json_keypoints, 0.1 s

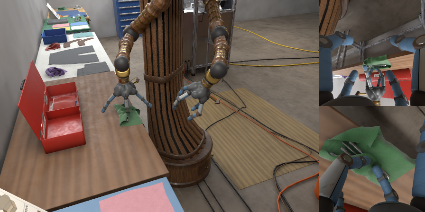R -81 -561 887, 0 0 -100, 60 -80 0, 14, tips 0 -18 178, 136 0 166, 0 16 177, -137 0 164. L 241 -474 932, -56 -12 -82, 71 -57 -40, 119, tips 0 70 179, 70 0 179, 0 -69 179, -69 0 179. Base. Camera 654 -1505 1599, -42 75 -51, 88 47 -3
{"right": {"points": [-80.6, -561.5, 1006.9, -91.1, -547.7, 886.9, -70.6, -574.9, 886.8], "thumb": [0.0, -17.9, 177.9], "index": [136.4, 0.2, 165.7], "middle": [-0.2, 15.8, 177.1], "ring": [-137.0, -0.1, 164.3]}, "left": {"points": [307.8, -459.8, 1030.8, 290.7, -514.0, 904.2, 191.2, -433.9, 960.1], "thumb": [0.0, 69.6, 178.7], "index": [69.6, 0.1, 178.5], "middle": [0.0, -69.3, 178.6], "ring": [-69.2, 0.0, 178.6]}, "base": [0.0, 0.0, 0.000]}

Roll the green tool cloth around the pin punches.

{"right": {"points": [-80.8, -562.0, 1006.2, -93.5, -544.5, 886.1, -67.1, -580.2, 886.3], "thumb": [0.0, -22.6, 179.2], "index": [141.4, 0.2, 161.7], "middle": [-0.2, 21.8, 179.1], "ring": [-145.0, -0.1, 158.3]}, "left": {"points": [307.6, -459.8, 1030.8, 290.5, -514.1, 904.2, 191.0, -433.9, 960.1], "thumb": [0.0, 69.2, 178.8], "index": [69.2, 0.1, 178.6], "middle": [0.0, -69.8, 178.6], "ring": [-68.9, 0.0, 178.6]}, "base": [0.1, -0.1, 0.000]}
